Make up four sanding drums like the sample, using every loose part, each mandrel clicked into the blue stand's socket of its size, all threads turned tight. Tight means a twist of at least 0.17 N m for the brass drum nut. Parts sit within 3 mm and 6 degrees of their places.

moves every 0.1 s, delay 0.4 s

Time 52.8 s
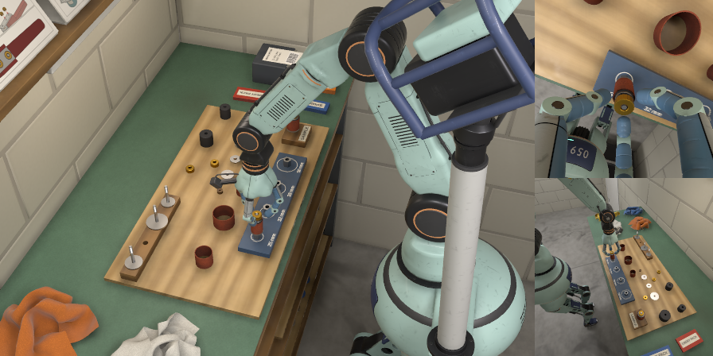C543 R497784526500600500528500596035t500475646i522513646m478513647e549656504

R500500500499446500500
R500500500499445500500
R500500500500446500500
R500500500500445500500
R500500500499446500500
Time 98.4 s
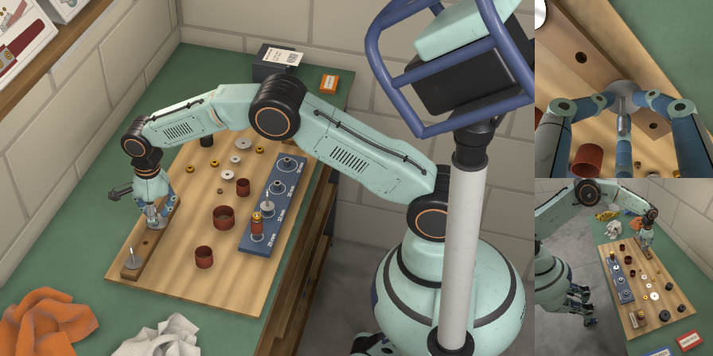C543 R435798537500600500499500600024t500480646i517510647m483510647e510697514

R501500499
R501500499t500505500i495497500m505497500
Rt500506500i495498500m505497500
Rt500506500i495498500m505497500
Rt500501499i498499499m502499499
Rt500505497i493496496m507496496
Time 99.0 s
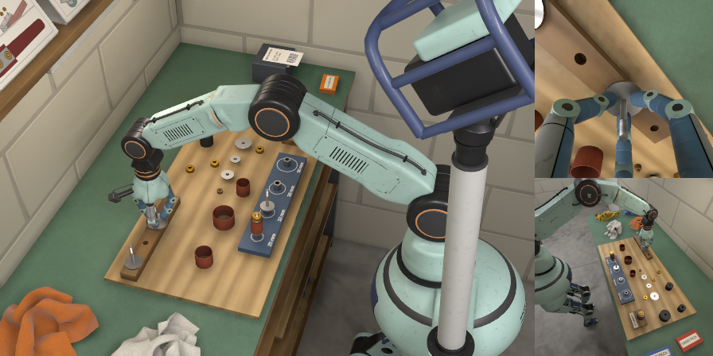C543 R435798537500600501499499600017t500483647i515508647m486508647e510697514

Rt500502500i498499500m501499500
Rt500503499i496497498m505497498
R500498500t500507496i490494494m511494493
R500489500t500511493i484491489m516491489
R502479502t500510495i486493491m514492491
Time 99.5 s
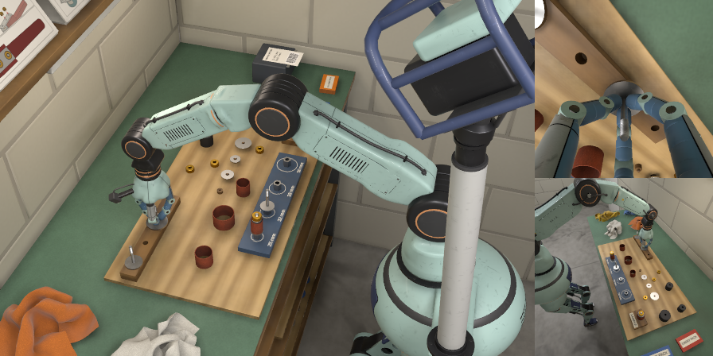C543 R435798537500600501499499600006t500489646i510506646m491505646e510697514

R516477510t500510495i485492491m515492491
R531480520t500511494i484491490m516491490
R540485527499501500500t500512494
R543492527m516492490
R544495528t500511494i485492490
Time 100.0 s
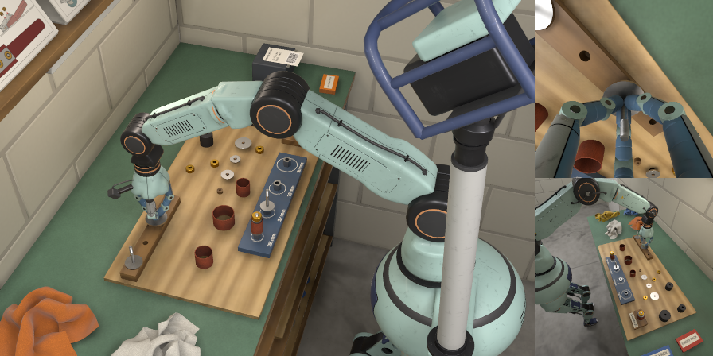C543 R435794537500600501499499600002t500491645i508505646m493504646e511694513

R544496529m515492490
R543496528t500510495i486492491m514492491
R543496528m514493491
R543497528t500509495i487493492
R544497528m513493492
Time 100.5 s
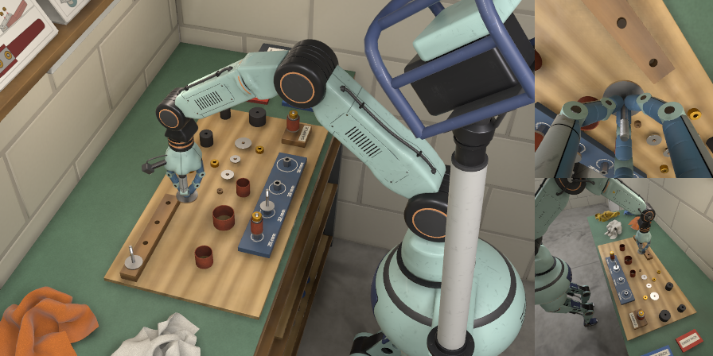C543 R456787551499600500500500600002t500491646i508505646m493504646e524679519

R544496528
R544496528
R543497528m513494492
R543497528500500499500
R542497528
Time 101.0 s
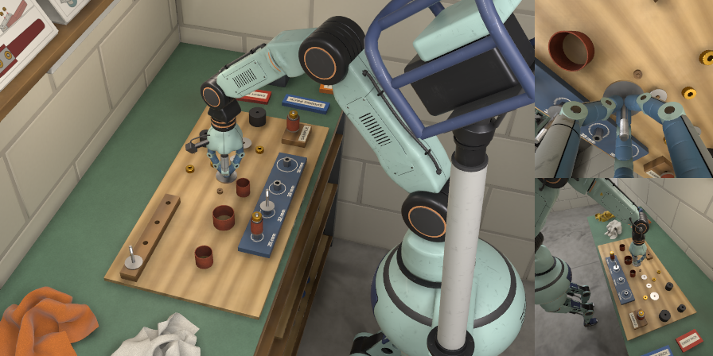C543 R480785566499600500500500600002t500491646i509505646m493504646e536671524

R543497528
R540497526
R537497524
R528497518
R519498512
